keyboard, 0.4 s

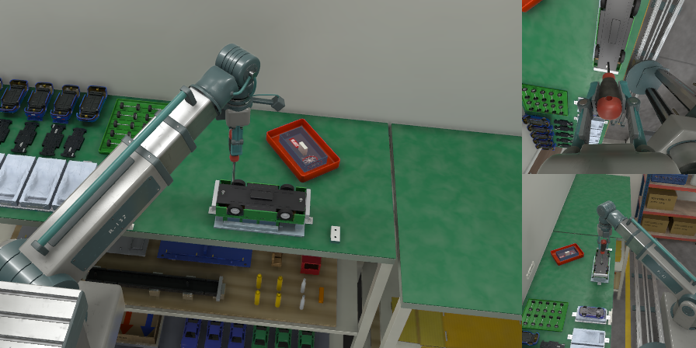R -1 1074 1058, 0 100 0, 16 0 -99, 28. Base. Camera 1337, 4 74 67, 100 -5 0

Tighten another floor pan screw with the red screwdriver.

> a17 f14 w1 q21 x5
